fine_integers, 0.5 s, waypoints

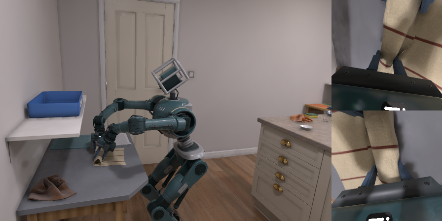R 501 -79 780, 1 10 -99, 100 -5 1, 54. L 514 38 790, 46 -11 -88, -88 5 -47, 34. Base. Camera 565 1397 1426, -32 -92 -24, -95 32 4
50119,-7902,77955,-22208,-21233,-1227,5443,51390,3788,79027,-19115,20577,-5901,3351,0,0,0

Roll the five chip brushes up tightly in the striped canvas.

51543,-7921,77963,-22196,-21250,-1231,5149,52688,3666,78326,-21038,22243,-2900,2978,-5,10,0
